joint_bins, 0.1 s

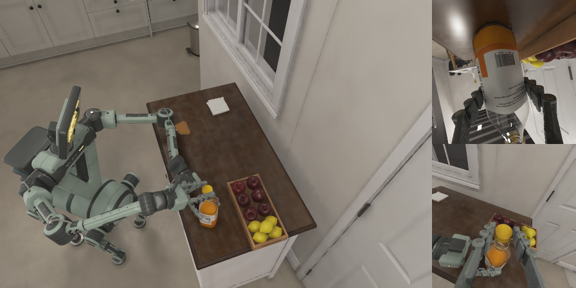R joints 115 24 -90 53 -53 54 -26, 779 -13 1181, 52 72 -47, 81 -59 0, 39. L joints 85 31 -75 90 39 -38 47, 788 -8 1013, 84 -49 -24, 50 87 0, 79. Torso joints 268. Camera 1017 -536 2226, -22 56 -80, 93 37 1

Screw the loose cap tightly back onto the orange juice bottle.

128 128 128 128 128 128 128 56 128 128 128 128 128 128 128 128 128
